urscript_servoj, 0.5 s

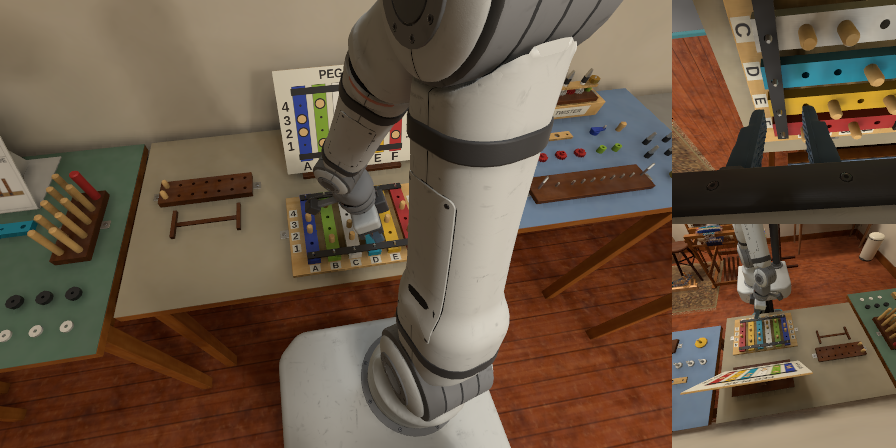R joints -14 12 144 -38 35 -42, 355 -10 79, 0 -37 -93, 100 -1 0, 32. Torso joints 468. Base. Camera -7 139 675, 55 -9 -83, -16 -99 0
servoj([-0.2362, 0.2067, 2.5182, -0.6642, 0.6152, -0.7412])
rq_move(182)
set_torso([0.468])
set_base([0.000, 0.000, 0.0000])

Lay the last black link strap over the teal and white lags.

servoj([0.2057, 0.0333, 2.3721, -0.1597, 0.7121, -1.6517])
rq_move(112)
